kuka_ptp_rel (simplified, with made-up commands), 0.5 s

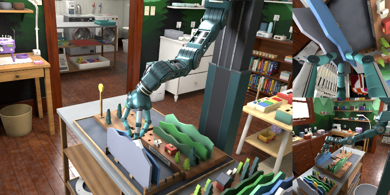R joints -24 58 39 -33 -77 -89, 693 224 167, 22 24 -94, -53 84 9, 29, tips 0 -23 152, 20 11 152, -19 11 152. Torso joints 691. Base. Camera 1149 875 645, -56 -74 -39, -81 58 6

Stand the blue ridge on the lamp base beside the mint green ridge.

PTP_REL {A1 0.44, A2 0.28, A3 -1.85, A4 -0.05, A5 1.67, A6 1.06}
GRIP(28.9)
